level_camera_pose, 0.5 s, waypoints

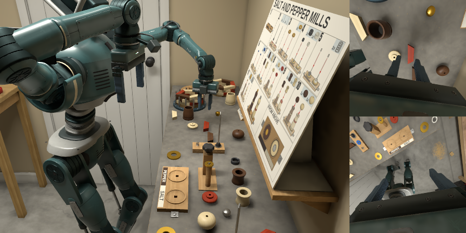R -123 295 742, 0 100 0, -31 0 -95, 110. L 137 558 1197, 0 100 -1, 93 -1 -35, 36. Base. Camera 662, 0 45 89, 100 0 0
R469574436500600500469500405110 L534640549500600499593499465036 B500500500

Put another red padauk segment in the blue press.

L537646544500600500599500485036
